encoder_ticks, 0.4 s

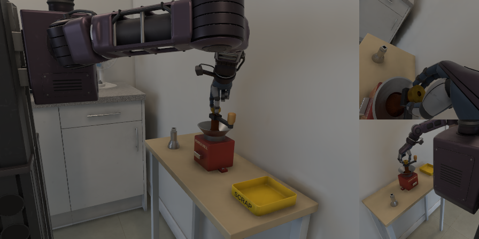R joints 103 51 -111 110 101 -41 -12, 476 -98 194, 0 0 -100, 42 91 0, 29, tips 12 19 104, 21 58 105, 5 62 106, -8 35 48, -18 34 43. Torso joints 702. Base. Camera 42 -771 386, 40 87 -28, 91 -41 1
3216,2631,787,3296,3202,1582,1906,29,12,19,104,21,58,105,5,62,106,-8,35,48,-18,34,43,702,0,0,2048

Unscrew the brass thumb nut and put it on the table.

3227,2616,783,3452,2715,1436,2741,41,12,13,104,20,66,105,5,66,105,-9,34,54,-17,33,48,702,0,0,2048
